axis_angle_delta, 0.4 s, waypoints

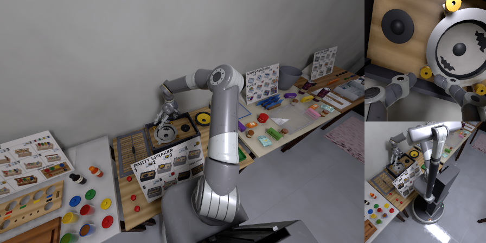R 659 -1 186, 0 -1 -100, -33 94 -1, 31, tips 0 -28 176, 30 124 157, 0 26 178, -30 125 157. Base. Camera 13 132 940, 61 -21 -77, -32 -95 0

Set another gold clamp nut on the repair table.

position: 0.0 0.2 -2.9; rotation: 0.70 -0.29 0.65 0.8; gripper: 3.0; thumb: 0.0 0.0 0.0; index: 0.0 0.0 0.0; middle: 0.0 -0.1 0.0; ring: 0.0 0.0 0.0
